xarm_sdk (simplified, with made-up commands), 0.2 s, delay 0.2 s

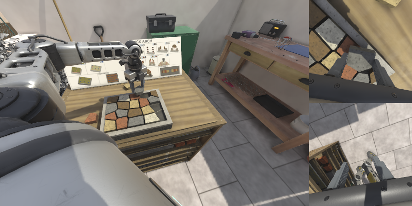R 345 -383 208, 0 0 -100, -72 -70 1, 58. L 420 405 120, 0 0 -100, 99 -12 0, 59. Base. Head 37 47. Camera 104 48 497, 54 41 -73, 60 -80 0
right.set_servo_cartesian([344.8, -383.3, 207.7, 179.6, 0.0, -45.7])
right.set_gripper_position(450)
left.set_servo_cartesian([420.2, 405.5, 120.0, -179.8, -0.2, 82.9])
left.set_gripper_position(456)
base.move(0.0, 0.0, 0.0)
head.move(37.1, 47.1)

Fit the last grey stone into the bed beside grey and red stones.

right.set_servo_cartesian([344.8, -383.2, 208.0, 179.7, 0.0, -45.7])
left.set_servo_cartesian([434.5, 376.4, 115.6, -179.9, -0.1, 53.4])
left.set_gripper_position(378)
